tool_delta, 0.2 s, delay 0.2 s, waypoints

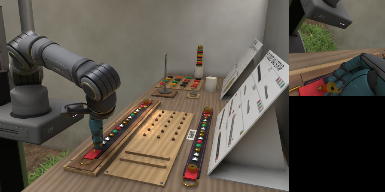R -120 312 619, 0 100 0, -20 0 98, 15, tips 13 25 104, 20 52 106, 5 52 105. Base. Camera 1140, 0 28 96, 100 -1 0

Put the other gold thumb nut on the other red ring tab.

R504500502500500500486t502517494i499490497m501492497 B500500500
